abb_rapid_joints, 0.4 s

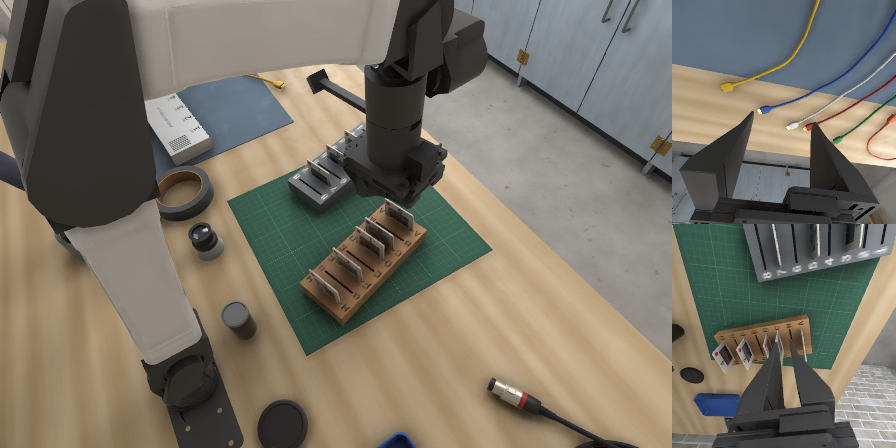R joints 7 11 96 73 90 79, 366 -219 923, -1 0 -100, 95 30 -1, 15. L joints 1 25 78 78 91 1, 397 295 926, -1 2 -100, 1 100 2, 75. Camera 190 -535 1340, 22 55 -81, 87 -48 -9
T_ROB_R: MoveAbsJ [7.0,11.3,96.2,72.9,90.0,79.2], vmax, fine, tool0;
T_ROB_R: g_MoveTo 14.9;
T_ROB_L: MoveAbsJ [1.2,24.8,77.7,77.8,91.0,0.9], vmax, fine, tool0;
T_ROB_L: g_MoveTo 75.0;

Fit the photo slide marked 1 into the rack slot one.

T_ROB_R: MoveAbsJ [-1.1,6.0,105.2,68.9,90.0,71.0], vmax, fine, tool0;
